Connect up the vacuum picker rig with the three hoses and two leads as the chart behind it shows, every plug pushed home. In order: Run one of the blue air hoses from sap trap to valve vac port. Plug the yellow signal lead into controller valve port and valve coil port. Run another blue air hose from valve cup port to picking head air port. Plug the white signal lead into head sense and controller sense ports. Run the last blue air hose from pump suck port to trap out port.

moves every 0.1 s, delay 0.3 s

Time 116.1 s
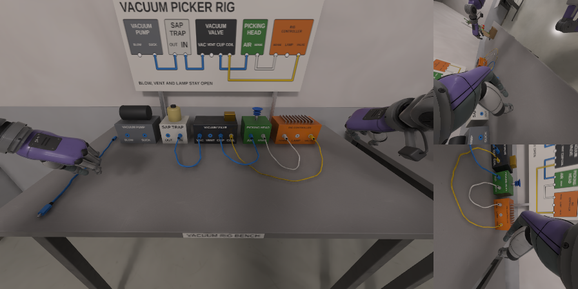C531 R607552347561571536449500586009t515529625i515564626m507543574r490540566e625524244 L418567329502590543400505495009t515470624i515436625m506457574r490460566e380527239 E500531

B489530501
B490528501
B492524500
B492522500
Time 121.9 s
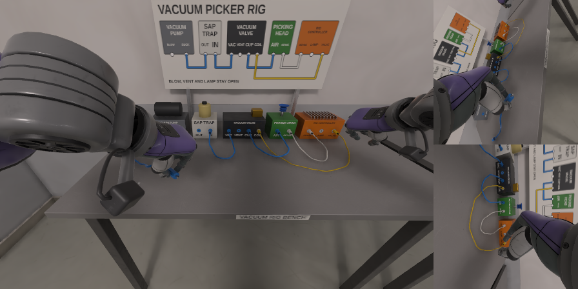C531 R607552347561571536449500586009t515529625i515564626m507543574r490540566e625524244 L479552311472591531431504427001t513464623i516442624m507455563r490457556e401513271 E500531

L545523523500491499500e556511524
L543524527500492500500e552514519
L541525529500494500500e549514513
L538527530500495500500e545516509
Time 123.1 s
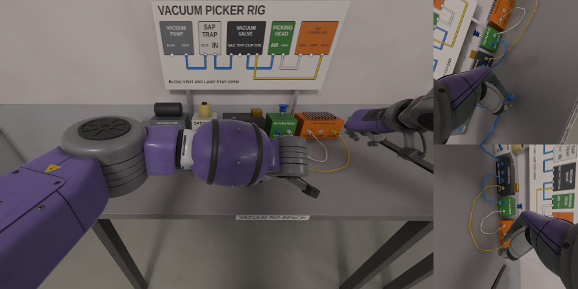C531 R607553347561571536449500586009t515529625i515564626m507543574r490540566e624524244 L532587341463590521458504409001t513464623i516442624m507455563r490457556e464531296 E500531

Lt500501500i500499500
L499501501t500501500i500499500
Lt500502500i500498500
Lt501502500i500498500
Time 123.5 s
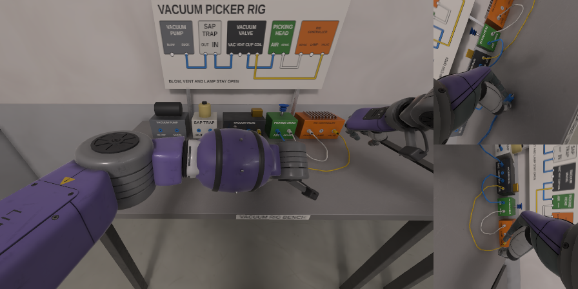C531 R607552347561571536449500586009t515529625i515564626m507543574r490540566e625524244 L533589342463591521458504409002t513465624i516441625m507455563r490457556e466537295 E500531

Lt501503500i500497500
Lt501504500
Li500497500
hold
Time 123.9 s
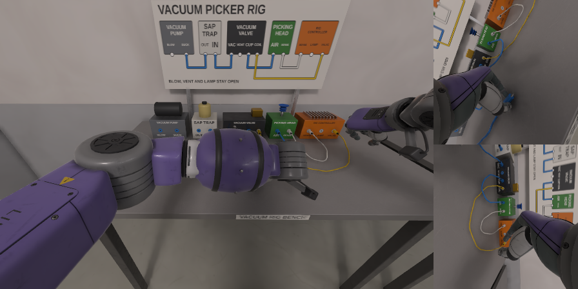C531 R607552347561571536449500586009t515529625i515564626m507543574r490540566e625524244 L533589343463591521458504409005t513467623i516439625m507455563r490457556e466537295 E500531

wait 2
Lt501503501
Li499500500
hold
R498500500 L500500500t502502501i499499501m500501512r500503510
R489502502500503500500 L499494500t502500500i500500501m500501511e498502500
R478506504501507500500 L496486501t503492498i502508498m500500507r500501506e497499501
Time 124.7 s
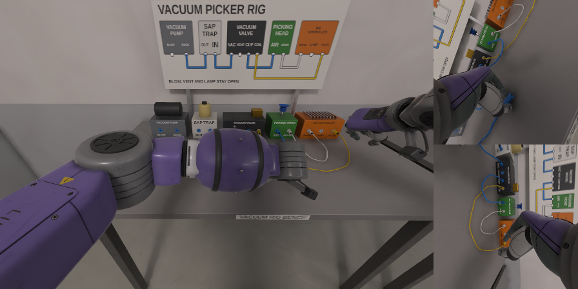C531 R607552347561571536449500586009t515529625i515564626m507543574r490540566e625524244 L533589343463591521458504409009t513469623i516436624m507455563r490457556e466537295 E500531

R465509506501512500500 L489478503501498501500t502482495i503517495m500499498r500499498
R456511508501515500500 L480474505501497502500t502482495i503517494m500500497r500500497
R451511508501516501500 L470474507501496503500t500505502i499496502m500500502r500500502
R452511508501516501500e466490547 L462478509501495505500t499513504i498489504m500500502
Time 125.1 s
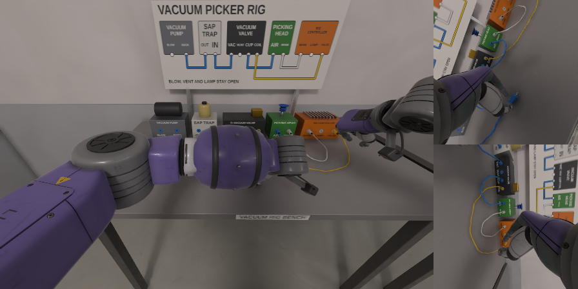C531 R600554348563571532456499590009t515529625i515564626m507543574r490540566e623523248 L531585343463590521459504409003t515466623i516439624m507456572r490460564e465537295 E500531

R457511507501514500500e463491543 L457482510501494506500i498490503m500500502
R461510506500513500500e463495538 L454485511501494506500m499500502
R465509506500512500500e465498532 L452489511501493505500r500500501
R467507506501511500500 L451491511501493506500
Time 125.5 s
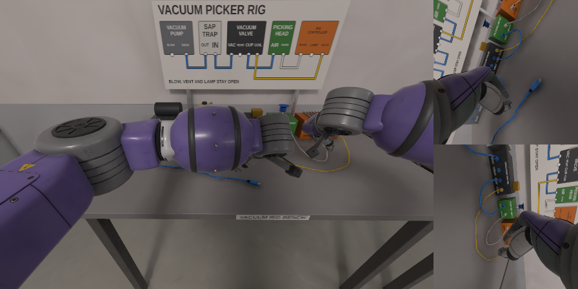C531 R580559350568571517478498597009t515529625i515564626m507543574r490540566e611519267 L517575346456588520464504407005t515467624i516439625m507456572r490459565e457531296 E500531

R472507505501509500500 L453495511501494506500e474492496
R474506504500508501500 L453495511501494506500
R475507504500508501500 L451495511502493506500
R476506504501508500500 L452498511502493506500
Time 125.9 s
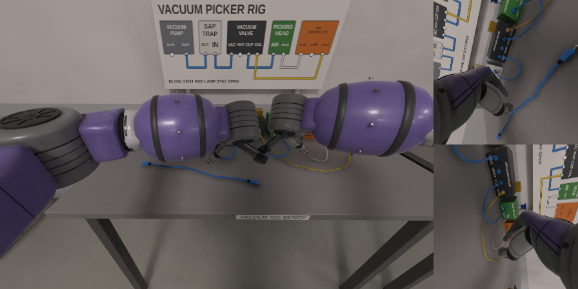C531 R567562352570571507494497600009t515529625i515564626m507543574r490540566e596518281 L499570350449584517472503404009t515471625i516436625m506456574r490459566e444527295 E500531

R477506504501508500500 L451498512501493506500
R478505504500507500500 L451499512501493506500e477497492
R480505504500506500500 L452500511502494506500e477496491
R482505503500506500500 L454500510502494505500e480499492
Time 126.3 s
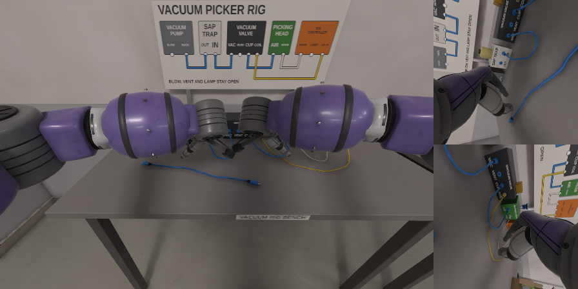C531 R555566354570572497508496600009t515529625i515564626m507543574r490540566e583520289 L475569355439578513483503402010t515471625i516436625m506456574r490459566e433526293 E500531

R486504502501505500500 L464500508501495504500e486499494
R491502502501503500500 L478500506500497503500e492499496
R497501501 L491500503e496501498
hold
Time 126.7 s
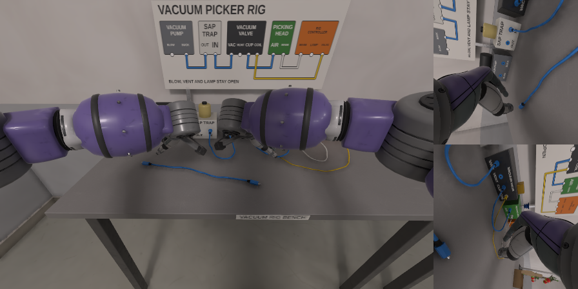C531 R547568355569572491517496599009t515529625i515564626m507543574r490540566e572522293 L456568359433573509491504400010t515471625i516436625m506456574r490459566e423525289 E500531

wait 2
B500501499
B500505497
R499500500 B499511493
B499516490
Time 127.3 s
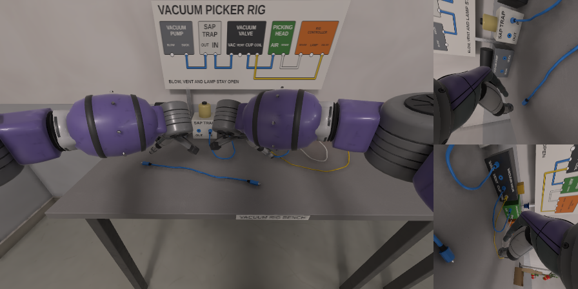C531 R545568355569572490519496598009t515529625i515564626m507543574r490540566e569522294 L450568361431572507494504400010t515471625i516436625m506456574r490459566e421525288 E500531

B499521487
B499525484
L499500500 B499529481
B499532479
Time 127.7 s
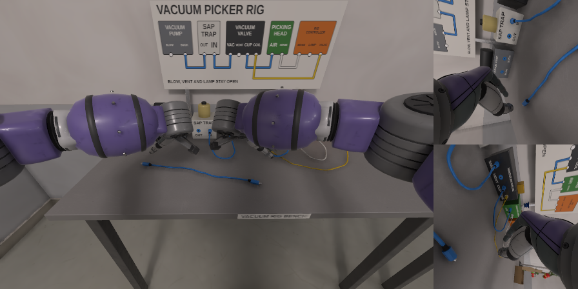C531 R544568355569572490519495598009t515529625i515564626m507543574r490540566e568522294 L450568361431572507494504400010t515471625i516436625m506456574r490459566e421525288 E500531

B499534478
B499535477
B500536476
B500536476
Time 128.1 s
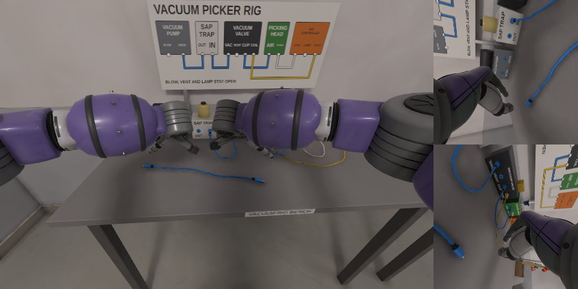C531 R544568355569572490519495598009t515529625i515564626m507543574r490540566e568523294 L450568361431572507494504400010t515471625i516436625m506456574r490459566e421525288 E500531

B499535478
B499533479
B499530480
B499527482
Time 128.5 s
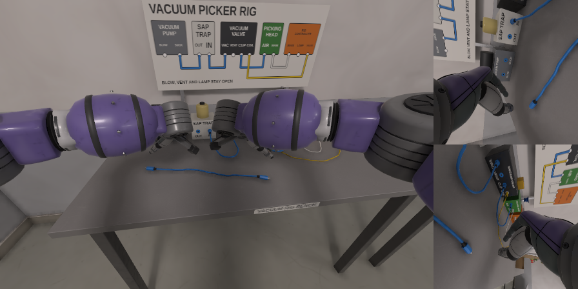C531 R545568355569572490519495598009t515529625i515564626m507543574r490540566e569523294 L450568361431572507494504400010t515471625i516436625m506456574r490459566e421525288 E500531

B499523485
B499518488
B499513491
R501500500 B500507495
